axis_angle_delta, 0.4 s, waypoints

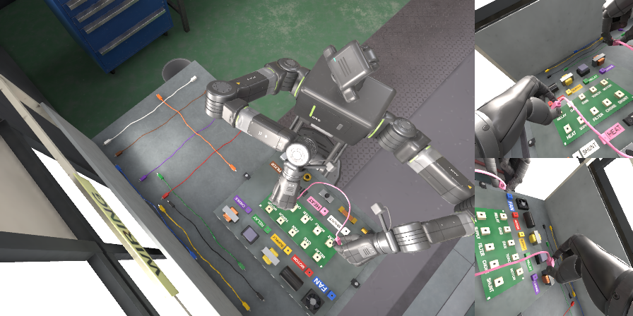R 480 10 253, 7 -18 -98, 90 44 -1, 1, tips 16 35 124, 16 58 125, 7 45 63, -10 43 56, -22 42 51. L 482 235 221, -11 -28 -95, -94 35 0, 1, tips 15 -36 124, 17 -58 125, 6 -45 63, -10 -43 56, -22 -42 51. Base. Camera 701 1 1169, -27 -20 -94, -56 83 -1

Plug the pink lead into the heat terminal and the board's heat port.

right position: -4.9 7.2 -3.0; rotation: 0.90 0.42 0.13 23.7; gripper: 0.0; thumb: 0.1 1.5 -0.5; index: 0.3 -1.5 -0.6; middle: 0.0 0.0 0.0; ring: 0.0 0.0 0.0; little: 0.0 0.0 0.0
left position: -0.5 1.0 -1.1; rotation: -0.65 0.41 -0.64 24.2; thumb: 0.3 -1.7 -0.6; index: 0.2 1.6 -0.6; middle: 0.0 0.0 0.0; ring: 0.0 0.0 0.0; little: 0.1 0.1 0.1
base: 0.0 0.0 0.0
